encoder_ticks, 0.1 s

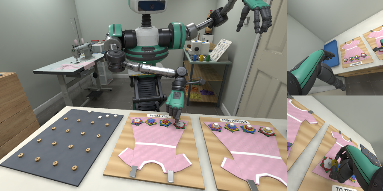R joints 83 2 -94 75 -140 90 -76, 548 66 846, 3 -1 -100, 89 -45 3, 12, tips 17 27 107, 18 64 108, 7 44 65, -10 42 58, -22 41 53. L joints 17 110 19 103 106 -77 20, 446 396 1220, 0 0 -100, -100 0 0, 96, tips 15 12 123, 21 -106 124, 4 -106 125, -13 -107 122, -28 -104 102. Torso joints 247. Base. Camera 1083 -152 1264, -89 10 -45, 13 99 -3
2990,2071,973,2902,450,3077,1186,12,17,27,107,18,64,108,7,44,65,-10,42,58,-22,41,53,2241,3299,2268,3224,3249,1168,2270,96,15,12,123,21,-106,124,4,-106,125,-13,-107,122,-28,-104,102,247,0,0,2048

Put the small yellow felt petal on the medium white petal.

2988,2067,972,2894,449,3074,1184,0,17,30,106,19,59,106,7,44,65,-11,42,58,-21,41,52,2241,3299,2268,3224,3249,1168,2270,96,15,12,123,21,-106,124,4,-106,125,-13,-107,122,-28,-104,102,247,0,0,2048
